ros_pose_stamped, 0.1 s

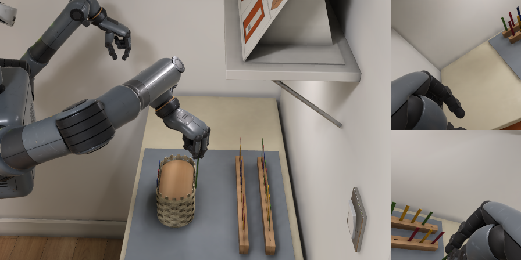R 547 -123 268, 10 0 -100, 77 -63 8, 0, tips 15 43 123, 24 52 125, 6 44 65, -13 41 57. L 384 470 281, 0 0 -100, -100 0 0, 5, tips 17 -32 124, 25 -61 125, 6 -44 75, -13 -40 67. Base. Camera 331 -1339 1134, 14 83 -54, 99 -17 0
right_pose: {position: {x: 0.5468, y: -0.1230, z: 0.2683}, orientation: {x: 0.903, y: 0.427, z: 0.044, w: 0.022}}
right_gripper: {position: 0.0000}
right_thumb: {thumb_x: 0.0152, thumb_y: 0.0433, thumb_z: 0.1233}
right_index: {index_x: 0.0239, index_y: 0.0519, index_z: 0.1250}
right_middle: {middle_x: 0.0056, middle_y: 0.0440, middle_z: 0.0648}
right_ring: {ring_x: -0.0134, ring_y: 0.0412, ring_z: 0.0573}
left_pose: {position: {x: 0.3843, y: 0.4696, z: 0.2807}, orientation: {x: 0.707, y: -0.707, z: 0.000, w: 0.001}}
left_gripper: {position: 0.0046}
left_thumb: {thumb_x: 0.0170, thumb_y: -0.0315, thumb_z: 0.1238}
left_index: {index_x: 0.0248, index_y: -0.0615, index_z: 0.1248}
left_middle: {middle_x: 0.0056, middle_y: -0.0437, middle_z: 0.0751}
left_ring: {ring_x: -0.0131, ring_y: -0.0403, ring_z: 0.0666}
base: {forward: 0.0000, left: 0.0000, turn_left: 0.000}

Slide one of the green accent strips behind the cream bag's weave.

right_pose: {position: {x: 0.4888, y: -0.0887, z: 0.2672}, orientation: {x: 0.892, y: 0.450, z: 0.040, w: 0.020}}
right_thumb: {thumb_x: 0.0185, thumb_y: 0.0534, thumb_z: 0.1199}
right_index: {index_x: 0.0230, index_y: 0.0399, index_z: 0.1200}
right_middle: {middle_x: 0.0056, middle_y: 0.0450, middle_z: 0.0638}
right_ring: {ring_x: -0.0133, ring_y: 0.0413, ring_z: 0.0570}
left_pose: {position: {x: 0.3842, y: 0.4694, z: 0.2808}, orientation: {x: 0.707, y: -0.707, z: 0.000, w: 0.000}}
left_gripper: {position: 0.0043}
left_thumb: {thumb_x: 0.0171, thumb_y: -0.0317, thumb_z: 0.1240}
left_index: {index_x: 0.0252, index_y: -0.0616, index_z: 0.1249}
left_middle: {middle_x: 0.0056, middle_y: -0.0438, middle_z: 0.0752}
left_ring: {ring_x: -0.0132, ring_y: -0.0403, ring_z: 0.0664}
